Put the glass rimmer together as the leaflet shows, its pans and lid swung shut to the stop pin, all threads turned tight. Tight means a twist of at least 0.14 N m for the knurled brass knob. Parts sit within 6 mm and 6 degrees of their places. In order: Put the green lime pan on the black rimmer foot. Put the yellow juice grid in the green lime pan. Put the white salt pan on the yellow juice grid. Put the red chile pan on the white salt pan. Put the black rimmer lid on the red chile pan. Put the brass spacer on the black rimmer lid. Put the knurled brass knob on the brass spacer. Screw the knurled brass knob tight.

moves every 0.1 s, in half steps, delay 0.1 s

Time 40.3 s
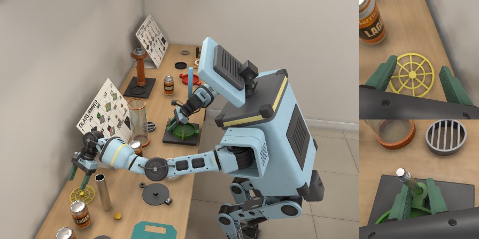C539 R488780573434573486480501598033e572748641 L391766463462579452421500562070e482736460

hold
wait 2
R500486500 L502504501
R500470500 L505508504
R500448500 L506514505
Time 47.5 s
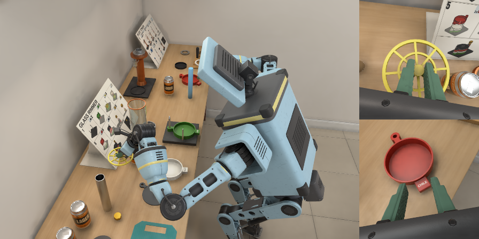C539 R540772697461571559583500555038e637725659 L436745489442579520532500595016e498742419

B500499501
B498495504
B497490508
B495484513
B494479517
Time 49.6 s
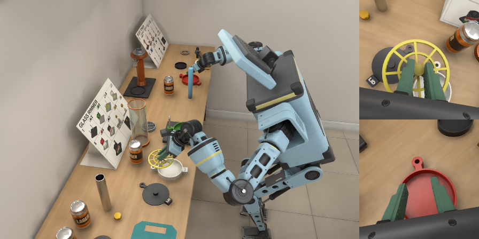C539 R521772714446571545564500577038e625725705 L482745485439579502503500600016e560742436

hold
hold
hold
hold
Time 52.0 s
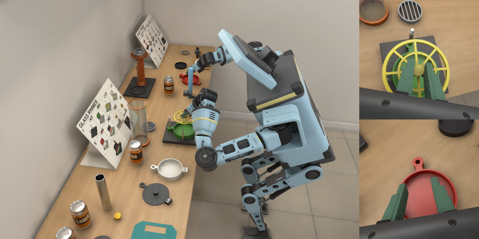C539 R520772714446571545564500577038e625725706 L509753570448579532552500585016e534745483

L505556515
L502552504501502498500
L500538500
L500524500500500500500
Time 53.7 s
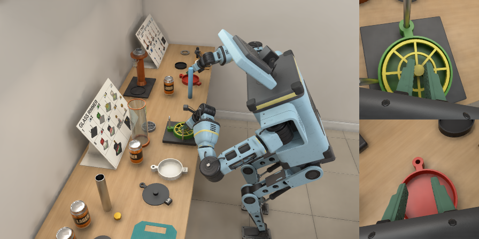C539 R520772714446571545564500577038e625725706 L509777571449579534554499584016e540757479

L500512500
L500508500
hold
L500500500
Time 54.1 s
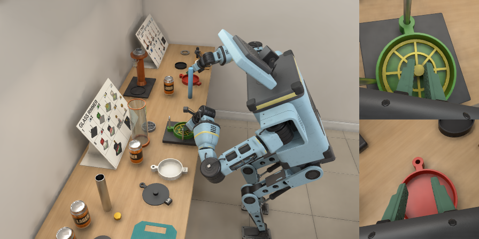C539 R520772714446571545564500577038e625725706 L509779571448579534554499584016e541758479

hold
L500500500500500500514
L500500500
hold
hold
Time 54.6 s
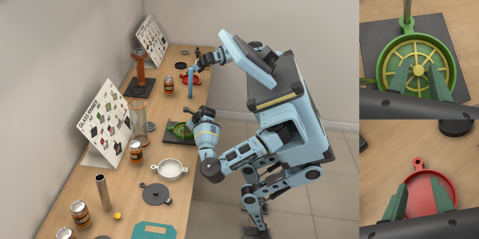C539 R520772714446571545564500577038e625725706 L509779571449579534554499584030e541758479

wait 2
L500488500
L500472497
L498450490
L494432482499498502500
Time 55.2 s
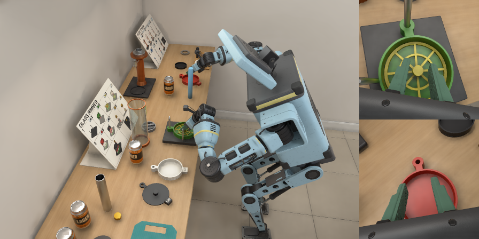C539 R520772714446571545564500577038e625725706 L509775570449579534554499584030e540757479

L490426465e489468485
L484430447502498501510
L479448429502496501500
L473468414500494503520
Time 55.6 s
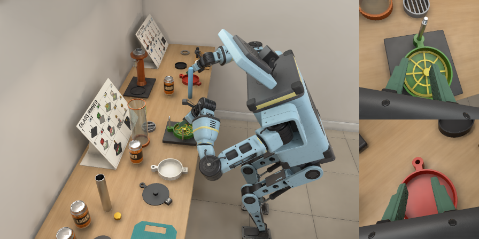C539 R520772714446571545564500577038e625724706 L506760561447578533553499585040e538750475

L471490404500494503500
L468506399502494501516
L466516398503494503500
L468522399502494504516
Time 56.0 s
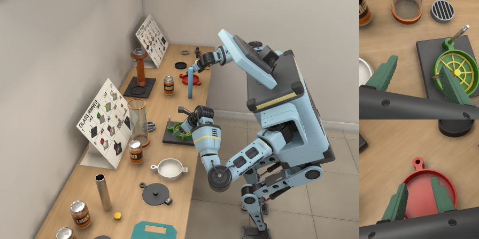C539 R520772714446571545564500577038e625725706 L500758540445577531549499587070e545747457

L472526397500494503500
L475530397500494503506
L476530396500494503500
L476530398500494503500
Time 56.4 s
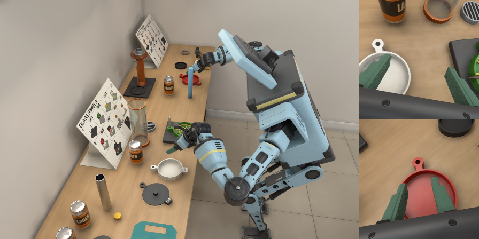C539 R520772714446571545564500577038e625724706 L494764518441575530545500589090e560744439

L477526410
L480522425502496501500
L486516446502496501500
L490512465
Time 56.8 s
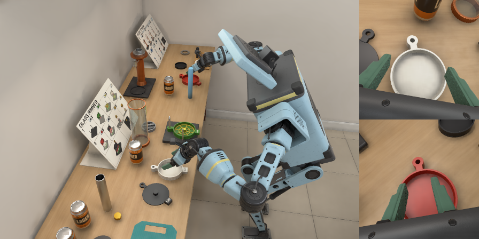C539 R520772714446571545564500577038e625724706 L490770500440575528542500591090e573738427

L496506483
hold
L500500500
hold
L499500502500500500497
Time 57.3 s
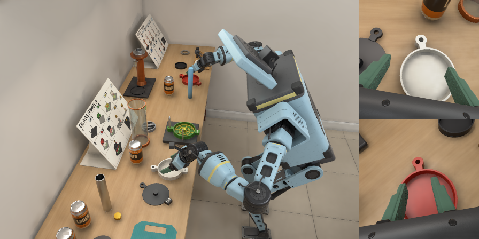C539 R520772714446571545564500577038e625725706 L489771496439574528542500591090e575736426

L493502505
L485506508500498500483
L473512514
L460518519500498500479
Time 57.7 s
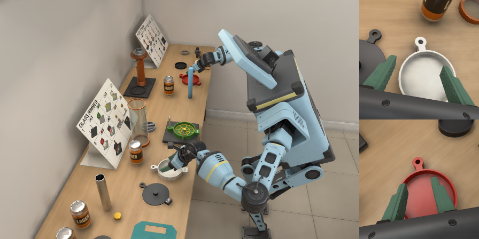C539 R520772714446571545564500577038e625725706 L487771498439574528541500591070e574737427

L452522522
L449522523500498500484
L453522521
L463526519499498502500
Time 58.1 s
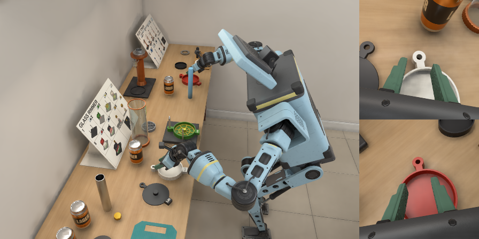C539 R520772714446571545564500577038e625725706 L476776502439575527540500592040e566744434

L473526514
L481526510502498501500
L488528505
L492526504
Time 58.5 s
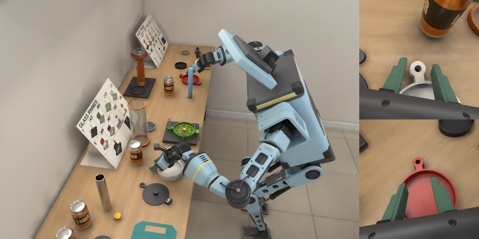C539 R520772714446571545564500577038e625725706 L471782505438574526539500592040e562748439

L495518503
L496512502
hold
hold
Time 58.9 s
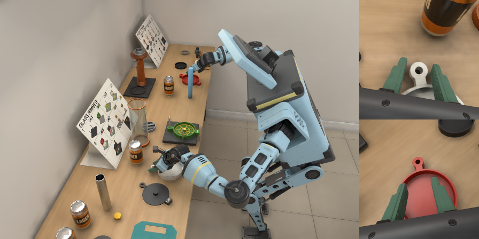C539 R520772714446571545564500577038e625725706 L469786505438574526539500592040e561750440

L500500500500500500460
hold
hold
hold
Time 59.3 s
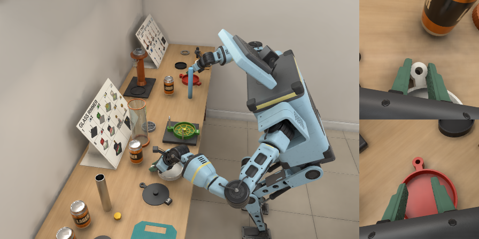C539 R520772714446571545564500577038e625725706 L469786505438574526539500592025e561750440

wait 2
L500490500
L503478503
L505460512
L509450523
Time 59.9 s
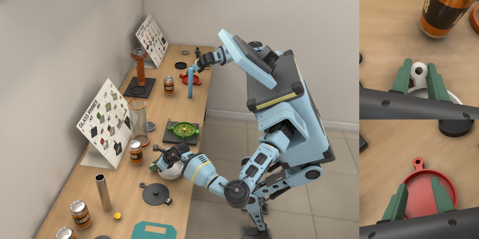C539 R520772714446571545564500577038e625725706 L470783506438574526539500592025e561750440

L516440540
L523438553
L527440567
L530442576
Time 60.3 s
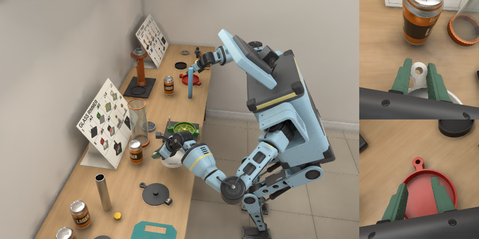C539 R520772714446571545564500577038e625725706 L473770515438574526539500592025e557748443

L532446580
L531448581498502499500
L532454582
L534462584
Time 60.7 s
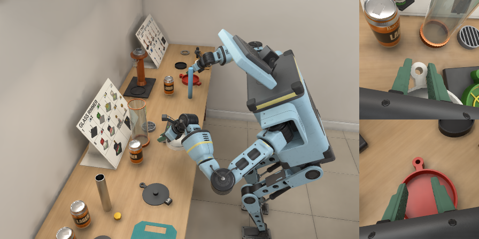C539 R520772714446571545564500577038e625725706 L480758533438574526540500592025e548746453

L536472588501500498500
L536478591
L537484592
L536486591
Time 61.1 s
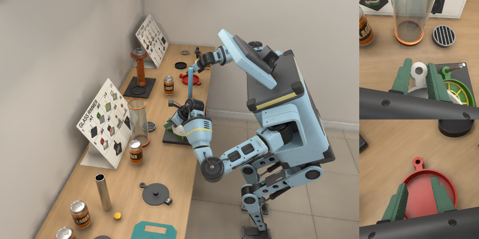C539 R520772714446571545564500577038e625725706 L487752552439574526539500592025e539745468

L532488580500502500500
L528492566
L519494545
L512496529
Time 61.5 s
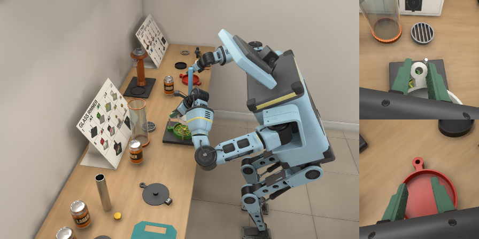C539 R520772714446571545564500577038e625725706 L494750568439574527540500592025e533744484

L505498515501500498500
hold
hold
hold
L492502501
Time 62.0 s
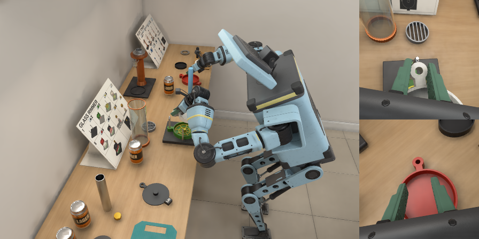C539 R520772714446571545564500577038e625725706 L495750571439574527540500592025e533744487

L482504506
L473508511
L469510515
L475514511
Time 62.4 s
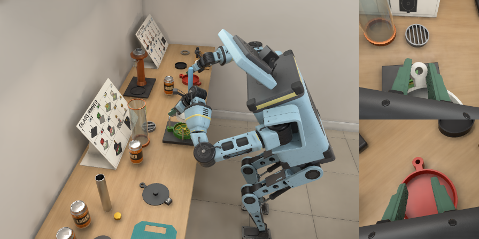C539 R520772714446571545564500577038e625725706 L490751573439575527540500592025e532743488

L486516504
L494518500500498500500
L500518500e505516504
L502516501
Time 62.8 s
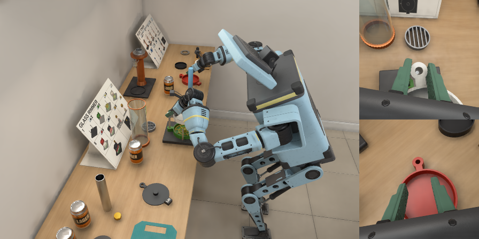C539 R520772714446571545564500577038e625725706 L487755574439574526539500592025e533744489

L500516500
L500512500
L500510500
hold
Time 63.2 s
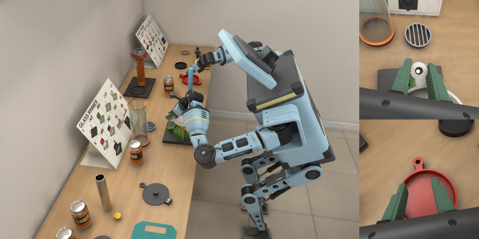C539 R520772714446571545564500577038e625725706 L488758574439574526539500592025e534747489

hold
hold
L501510498
L501524498
L500542500
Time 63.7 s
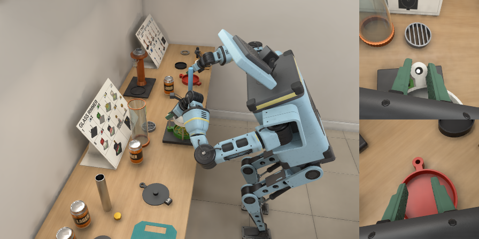C539 R520772714446571545564500577038e625725706 L488759574439574526539500592025e534748489

L500554500
L501552498500502500500
L501544498500504500500
L500528500500506500500
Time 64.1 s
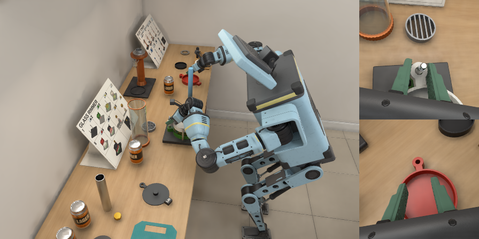C539 R520772714446571545564500577038e625725706 L487769574439574527540500592025e536753487

L500514500500506497500
L502504501500506497500
L500500500500504500500
L500500500
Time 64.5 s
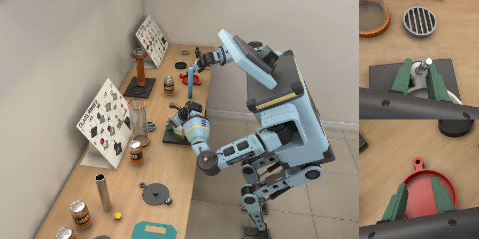C539 R520772714446571545564500577038e625725706 L488774574440575529544500590025e537754486

hold
hold
hold
L500500500500500500514
hold
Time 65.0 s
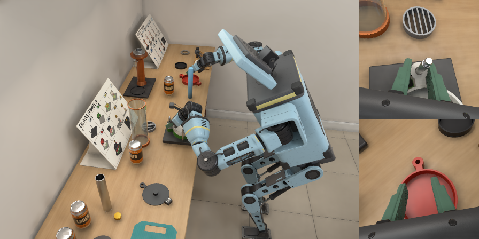C539 R520772714446571545564500577038e625725706 L487774574440574530544500590025e537754485

hold
hold
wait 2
L501488498
R502500501500500500540 L501474498
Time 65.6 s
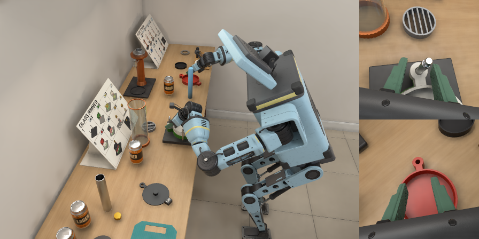C539 R520772714446571545564500577038e625725706 L487774574440574530544500590039e537754485

R502500501500500500540 L500452500
R502500501500500500540 L500434500
R500500503500500500535 L501426490
L498428477
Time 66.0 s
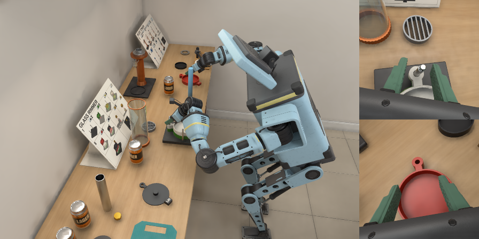C539 R521772714446571545564500577070e625725706 L488764573440574530544500590039e535750486

L495450462500498500500
L495474456
L495488462500498500500
L496492473
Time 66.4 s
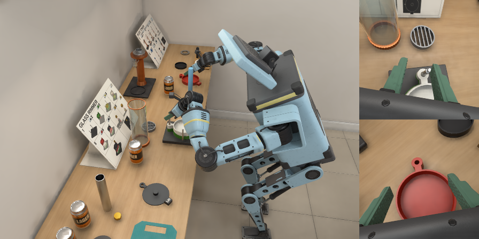C539 R521772715446571545564500577090e625724706 L487753566440574529544500590039e534744482

hold
L500500497
hold
hold
R499502502 L499502486
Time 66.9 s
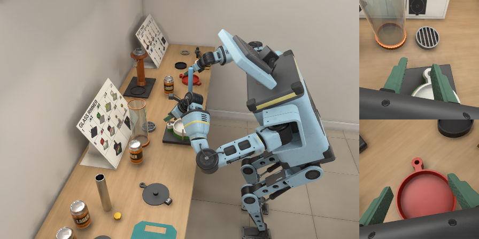C539 R521772715446571545564500577090e625724706 L487752563440574529543500590039e534744479

R493504505500500500490 L496506471500498500506
R488506508 L495510451500496500500
R484508513500500500485 L493512434499496502509
R477510517500502500500 L492516417499496502500
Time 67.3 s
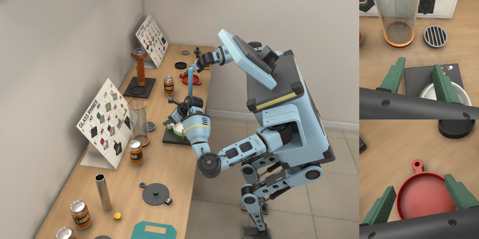C539 R519773716446571545564500577074e624725706 L486753555439574528541500591051e536745473

R473512522500502500488 L491522403500496500509
R469514524 L490524397502494501500
R469516524500500500488 L489524396502494501510e556506419
R472516524500502500500 L489522399500494500500
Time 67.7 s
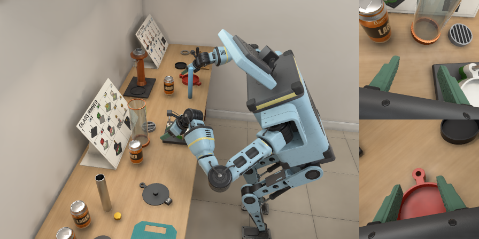C539 R513776721446571545564500577050e619728705 L484758534437573526538500593070e545746456

R476516522502502501496 L489524399500496500510
R479516516 L490524397499496502500
R484518513 L489524396500494503506
R488520511 L490522397502494501500
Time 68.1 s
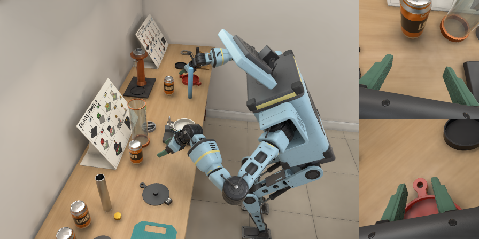C539 R508779725446571546565500576040e614731704 L482763512436573523535500594089e558744440

R491522508 L490524397500494500500
R492520506 L490522397500494500500
R495518506 L489524399500494500500
R496516505 L490520410499494502500
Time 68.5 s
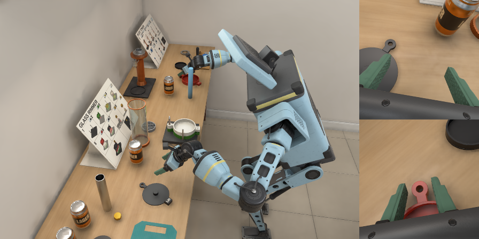C539 R506784727446571546565500576040e612733703 L480768489435573521530500595089e572738428

R496514502 L492516425
R496510502 L494512448502498501500
R499506502 L497508466502498501500
L500504484500498500500
